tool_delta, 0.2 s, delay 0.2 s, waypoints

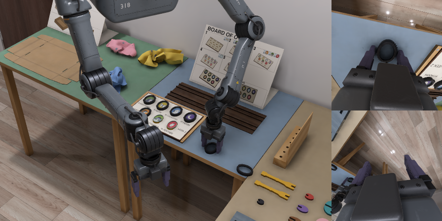R -49 1114 972, 0 100 0, -90 0 -43, 94. L 197 1345 1400, 0 100 0, -82 0 57, 62. Base. Camera 1361, 0 63 77, 100 0 0

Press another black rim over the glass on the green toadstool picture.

R500500500 L500499499500501500480
